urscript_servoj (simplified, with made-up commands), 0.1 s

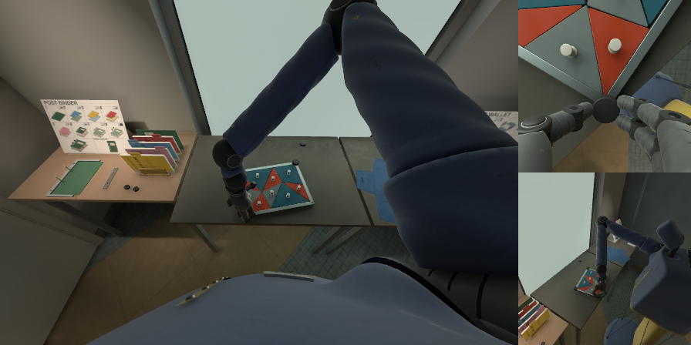R joints 102 7 -126 129 -55 -11 -9, 459 32 55, 0 0 -100, -83 -56 0, 32, tips 0 -28 176, 15 27 178, -15 27 177. Torso joints 741. Base. Camera 131 -11 768, 60 -6 -80, -11 -99 0
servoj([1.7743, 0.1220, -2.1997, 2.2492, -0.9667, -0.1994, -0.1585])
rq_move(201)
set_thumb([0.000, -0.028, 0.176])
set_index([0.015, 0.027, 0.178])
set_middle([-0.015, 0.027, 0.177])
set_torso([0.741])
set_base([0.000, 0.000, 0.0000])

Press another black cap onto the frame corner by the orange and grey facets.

servoj([1.7674, 0.1268, -2.2028, 2.2437, -0.9623, -0.1973, -0.1688])
rq_move(225)
set_thumb([0.000, -0.018, 0.173])
set_index([0.015, 0.019, 0.175])
set_middle([-0.015, 0.019, 0.175])
set_base([0.000, 0.000, -0.0005])
